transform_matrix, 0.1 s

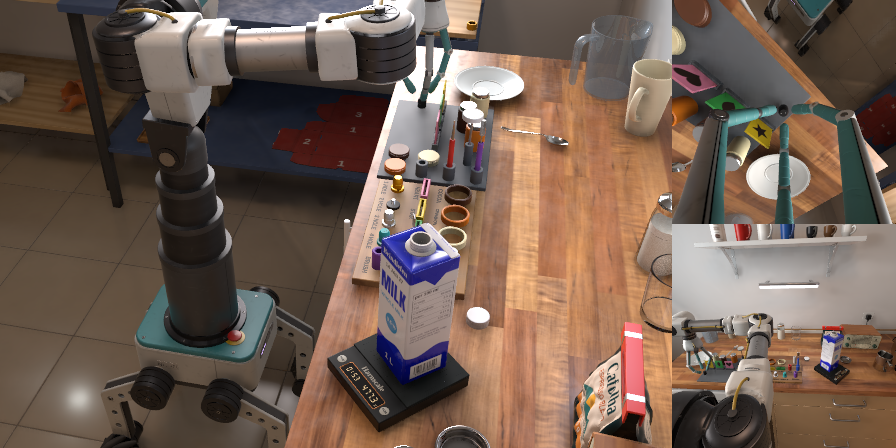R 460 203 957, 0 0 -100, -24 97 0, 27, tips 0 -20 200, 18 10 199, -17 10 200. Base. Camera 582 -1231 1770, -16 76 -63, 98 21 0
matrix: -0.970 -0.245 -0.002 0.460 -0.245 0.970 0.000 0.203 0.001 0.001 -1.000 0.957; gripper: 0.027; thumb: 0.000 -0.020 0.200; index: 0.018 0.010 0.199; middle: -0.017 0.010 0.200
base: 0.000 0.000 0.000

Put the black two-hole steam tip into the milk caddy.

matrix: -0.970 -0.244 -0.002 0.461 -0.244 0.970 -0.001 0.203 0.002 0.000 -1.000 0.939
